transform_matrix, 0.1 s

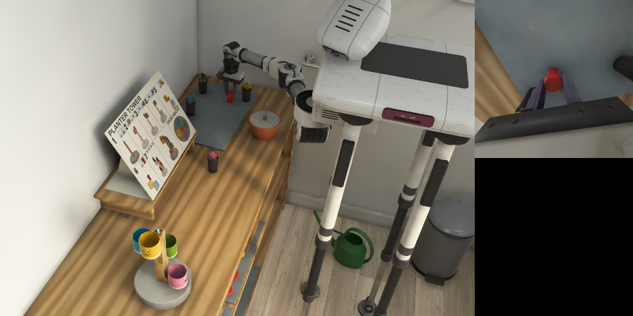R 682 -530 838, 0 0 -100, 99 -13 0, 32. Base. Camera 129 1384 2164, 19 -73 -66, -96 -29 4
matrix: 0.127 0.992 -0.004 0.682 0.992 -0.127 -0.004 -0.530 -0.004 -0.003 -1.000 0.838; gripper: 0.032
base: 0.000 0.000 0.000

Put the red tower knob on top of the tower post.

matrix: 0.118 0.993 -0.004 0.681 0.993 -0.118 -0.004 -0.527 -0.004 -0.003 -1.000 0.863; gripper: 0.000
